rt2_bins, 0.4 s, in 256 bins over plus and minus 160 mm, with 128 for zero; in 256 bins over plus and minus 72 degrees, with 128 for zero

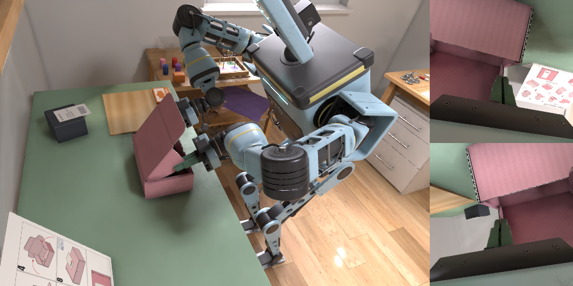R 535 -104 120, 92 -2 -39, 3 100 3, 2. L 533 108 115, 92 1 -39, -2 100 -2, 2. Base. Camera 709 716 760, -33 -69 -65, -93 35 10

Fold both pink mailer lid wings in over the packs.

0 126 128 125 127 124 129 255 127 130 124 129 124 128 255 128 128 128
